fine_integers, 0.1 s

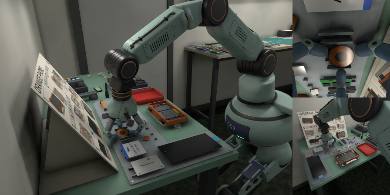R 589 52 6, 1 -21 -98, 85 -52 12, 47, tips 0 -31 132, 27 16 132, -27 16 132. Base. Camera 739 673 394, -34 -86 -38, -92 38 -4
58933,5172,610,25809,14347,-1353,4707,0,-3142,13223,2730,1569,13246,-2744,1588,13202,0,0,0

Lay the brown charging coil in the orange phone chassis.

58872,5067,433,25808,14342,-1352,4697,0,-3105,13200,2748,1616,13236,-2749,1601,13193,6,-18,-1
